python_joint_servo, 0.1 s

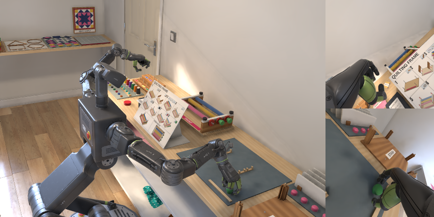R joints 72 75 -70 93 48 -95 90, 463 -550 833, 0 0 -100, 25 -97 0, 49, tips 15 15 124, 24 78 125, 7 79 125, -10 40 66, -22 39 60. L joints 88 79 -37 109 90 -79 16, 440 358 1136, 40 -12 -91, -88 24 -42, 16, tips 17 -26 107, 17 -69 108, 6 -44 74, -10 -40 66, -22 -39 60. Torso joints 279. Base. Camera -486 -1447 1857, 46 77 -44, 87 -49 6
right.servo_j([1.260, 1.308, -1.216, 1.629, 0.846, -1.652, 1.577])
right.gripper.move(0.049)
right.move_thumb(0.015, 0.015, 0.124)
right.move_index(0.024, 0.078, 0.125)
right.move_middle(0.007, 0.079, 0.125)
right.move_ring(-0.010, 0.040, 0.066)
right.move_little(-0.022, 0.039, 0.060)
left.servo_j([1.533, 1.379, -0.646, 1.903, 1.576, -1.372, 0.285])
left.gripper.move(0.016)
left.move_thumb(0.017, -0.026, 0.107)
left.move_index(0.017, -0.069, 0.108)
left.move_middle(0.006, -0.044, 0.074)
left.move_ring(-0.010, -0.040, 0.066)
left.move_little(-0.022, -0.039, 0.060)
torso.move(0.279)
base.move(0.000, 0.000, 0.000)

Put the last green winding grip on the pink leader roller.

right.servo_j([1.260, 1.307, -1.216, 1.626, 0.845, -1.651, 1.576])
right.gripper.move(0.048)
right.move_thumb(0.015, 0.018, 0.124)
right.move_index(0.024, 0.076, 0.125)
right.move_middle(0.007, 0.077, 0.125)
left.move_little(-0.021, -0.039, 0.059)
